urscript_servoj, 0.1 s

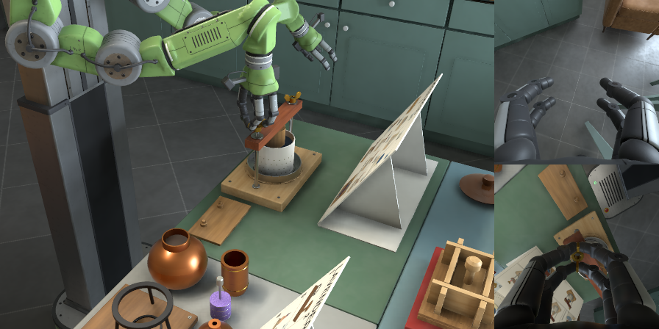R joints -34 -14 75 50 57 -144 -59, 431 40 1019, 0 0 -100, -87 49 0, 0, tips 18 -5 146, 18 10 146, -18 8 146, -18 -6 146. L joints 60 -21 57 58 18 -63 107, 348 666 928, 32 55 -77, 87 -50 0, 69, tips 19 43 147, 18 -43 146, -18 -42 147, -18 43 146. Torso joints 821. Base. Camera 950 -974 1676, -39 73 -56, 88 48 1
servoj([-0.5941, -0.2448, 1.3088, 0.8769, 1.0005, -2.5196, -1.0328]) # right
rq_move(255) # right
set_thumb([0.018, -0.005, 0.146]) # right
set_index([0.018, 0.010, 0.146]) # right
set_middle([-0.018, 0.008, 0.146]) # right
set_ring([-0.018, -0.006, 0.146]) # right
servoj([1.0543, -0.3628, 1.0004, 1.0036, 0.3057, -1.1049, 1.8620]) # left
rq_move(115) # left
set_thumb([0.019, 0.043, 0.147]) # left
set_index([0.018, -0.043, 0.146]) # left
set_middle([-0.018, -0.042, 0.147]) # left
set_ring([-0.018, 0.043, 0.146]) # left
set_torso([0.821])
set_base([0.000, 0.000, 0.0000])

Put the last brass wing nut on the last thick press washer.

servoj([-0.5919, -0.2431, 1.2841, 0.8905, 0.9838, -2.4970, -1.0518]) # right
rq_move(254) # right
set_thumb([0.018, 0.009, 0.138]) # right
set_index([0.018, -0.010, 0.135]) # right
set_middle([-0.018, -0.012, 0.135]) # right
set_ring([-0.018, 0.013, 0.135]) # right
servoj([1.0545, -0.3638, 1.0009, 1.0045, 0.3060, -1.1052, 1.8618]) # left
rq_move(113) # left
set_middle([-0.018, -0.043, 0.147]) # left
set_ring([-0.018, 0.042, 0.146]) # left
set_base([0.000, 0.000, 0.0002])
